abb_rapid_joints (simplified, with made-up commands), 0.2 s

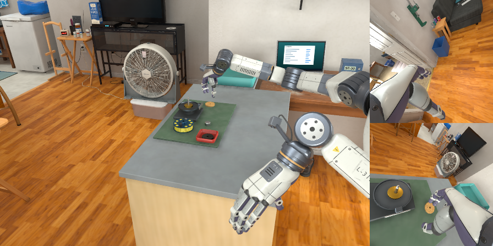R joints -22 74 47 67 40 -80 48, 323 -850 114, 0 1 -100, 10 -99 -1, 55, tips 15 11 125, 24 81 125, 6 82 126, -10 40 66, -21 39 60. L joints 83 20 -62 92 49 -98 58, 623 48 219, 0 0 -100, -100 0 0, 96, tips 15 12 123, 21 -106 124, 4 -106 125, -13 -107 122, -28 -104 102. Torso joints 614. Base. Camera 940 478 729, -30 -83 -47, -93 36 -4
T_ROB_R: MoveAbsJ [-22.4,74.1,46.6,67.3,39.7,-80.3,48.1], v10, fine, tool0;
T_ROB_R: g_MoveTo 55.1;
T_ROB_R: Set_thumb [15.0,11.4,124.6];
T_ROB_R: Set_index [24.1,81.4,125.2];
T_ROB_R: Set_middle [6.0,81.8,125.6];
T_ROB_R: Set_ring [-9.8,40.3,66.2];
T_ROB_R: Set_little [-21.2,38.9,59.8];
T_ROB_L: MoveAbsJ [82.5,20.4,-62.5,92.1,48.8,-97.9,58.5], v10, fine, tool0;
T_ROB_L: g_MoveTo 96.0;
T_ROB_L: Set_thumb [15.1,12.0,123.1];
T_ROB_L: Set_index [21.1,-105.7,124.2];
T_ROB_L: Set_middle [4.0,-106.2,125.3];
T_ROB_L: Set_ring [-12.5,-106.9,121.5];
T_ROB_L: Set_little [-28.1,-104.4,102.2];
Set_torso [614.0];
Set_base [0.0,0.0,0.0];

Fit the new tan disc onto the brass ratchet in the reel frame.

T_ROB_R: MoveAbsJ [-21.5,77.9,44.3,54.7,43.7,-72.6,41.6], v300, fine, tool0;
T_ROB_R: Set_index [24.1,81.5,125.2];
T_ROB_R: Set_middle [5.9,81.6,125.7];
T_ROB_R: Set_ring [-9.8,40.5,66.1];
T_ROB_R: Set_little [-21.0,38.8,59.8];
T_ROB_L: MoveAbsJ [82.5,20.3,-62.5,92.0,48.8,-97.9,58.4], v10, fine, tool0;
Set_base [0.1,-0.1,0.0];
